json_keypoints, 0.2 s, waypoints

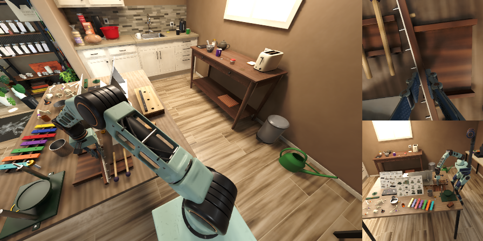R 522 392 849, 1 0 -100, -14 99 0, 17. Base. Camera -6 101 1493, 64 -29 -71, -42 -91 0
{"arm": {"points": [520.5, 392.1, 968.8, 524.5, 374.1, 848.8, 519.4, 410.6, 848.8]}, "base": [0.0, 0.0, 0.000]}

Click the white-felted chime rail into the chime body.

{"arm": {"points": [520.1, 391.1, 979.8, 522.9, 381.5, 859.8, 520.2, 401.3, 859.8]}, "base": [-0.1, -0.2, 0.000]}
